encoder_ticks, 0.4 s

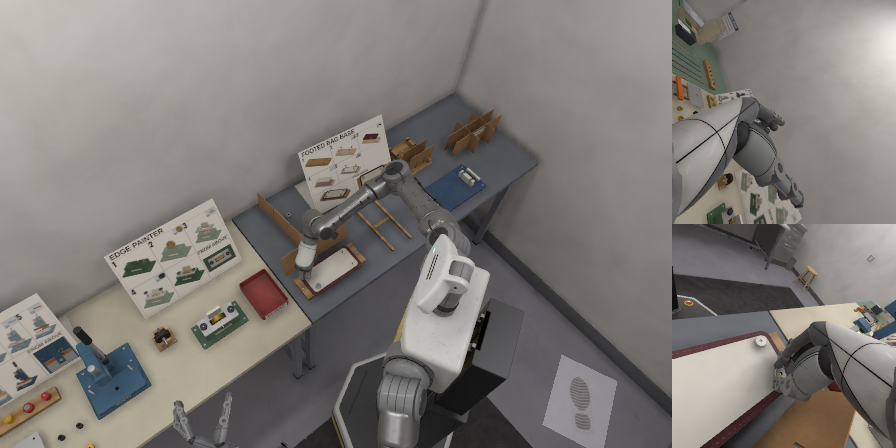R joints 49 58 -71 107 94 -47 -47, 533 -186 45, -1 -2 -100, -6 100 -2, 11, tips 16 37 134, 27 65 135, 7 63 135, -11 46 61. L joints -21 56 29 134 64 -17 102, 507 451 488, 56 -81 17, -82 -57 2, 104, tips 9 10 133, 25 -112 135, 7 -113 135, -11 -113 131. Torso joints 808. Base. Camera 146 596 1735, 19 -51 -84, -91 -41 4
2604,2705,1238,3264,3112,1517,1511,11,16,37,134,27,65,135,7,63,135,-11,46,61,1811,2687,2379,3574,2781,1851,3214,104,9,10,133,25,-112,135,7,-113,135,-11,-113,131,808,0,0,2048

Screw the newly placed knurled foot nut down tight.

2332,2656,1422,3400,2466,1477,2299,0,18,64,123,23,51,130,6,53,130,-11,46,60,1813,2688,2380,3573,2781,1848,3216,104,9,10,133,25,-112,135,7,-113,135,-11,-113,131,806,0,0,2048
